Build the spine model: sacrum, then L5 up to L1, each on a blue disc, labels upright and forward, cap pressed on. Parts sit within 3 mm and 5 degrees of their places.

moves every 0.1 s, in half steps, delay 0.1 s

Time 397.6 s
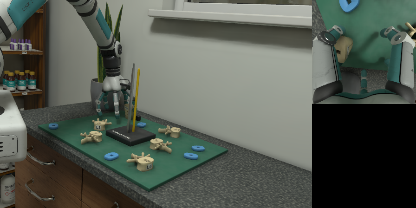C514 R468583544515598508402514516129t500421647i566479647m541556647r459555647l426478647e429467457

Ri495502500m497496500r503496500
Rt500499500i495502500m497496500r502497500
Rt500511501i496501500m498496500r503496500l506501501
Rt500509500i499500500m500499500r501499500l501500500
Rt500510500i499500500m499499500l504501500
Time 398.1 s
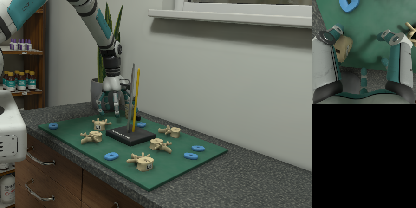C514 R468583544515598508402514516117t500421647i557481646m536549647r465548647l426476647e429467457

Ri495502500m497496500r503497500l505501501
Rt500505501i493502500m495494500r504494500l510501502
hold
Rt500504501m498497500l507499501
hold
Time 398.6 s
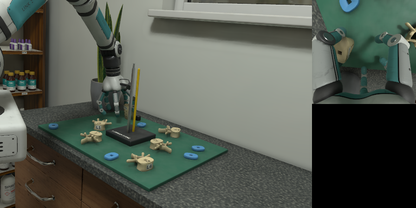C514 R468583544515598508402514516105t500425647i551483646m531543647r469543647l427480647e428467457

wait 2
R499494498
R498488496
R499474494
R501458488l506496501
R503436480
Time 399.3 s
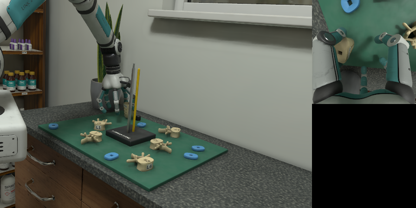C514 R468578543515598508402514516104t500426647i551483646m532543647r469543647l427480647e428464455

R502420470500496500500
R504408460500494500500
R504404451500492500500
R506402447500490500500
R507402444500490500500
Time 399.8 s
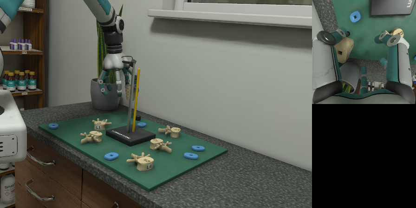C514 R469557534515598509402514511104t500426647i551483646m532543647r469543647l427479647e425453444

R506404443500490500500
R506406438497490499500
R507408435497490499500
R508410433500488500500t499505501
R508414428500486500500
